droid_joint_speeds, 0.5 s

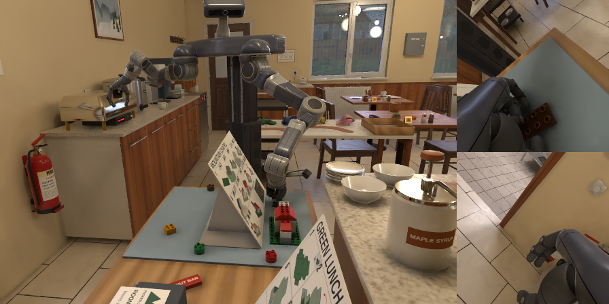R joints 93 83 -69 128 60 -100 69, 357 -396 359, 0 0 -100, 72 -69 0, 42, tips 14 18 124, 23 75 125, 6 75 125, -10 40 66, -21 39 60. L joints 86 57 -111 67 77 -95 -159, 240 429 4, 0 0 -100, 87 48 0, 26, tips 16 -18 107, 16 -75 107, 6 -44 74, -10 -41 66, -21 -39 60. Torso joints 689. Base. Camera 1193 949 548, -75 -60 -29, -62 78 -3

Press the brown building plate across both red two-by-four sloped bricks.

[0.00, 0.00, 0.00, 0.00, 0.00, 0.00, 0.00, 0.56, 0.000, 0.000, 0.000, 0.000, 0.000, 0.000, 0.000, 0.000, 0.000, 0.000, 0.000, 0.000, 0.000, 0.000, 0.000, 0.00, 0.00, 0.00, 0.00, 0.00, 0.00, 0.00, 0.80, 0.002, -0.011, 0.000, 0.002, 0.012, 0.000, 0.000, 0.000, 0.000, 0.000, 0.000, 0.000, 0.000, 0.000, 0.000, 0.000, 0.000, 0.000, 0.000]
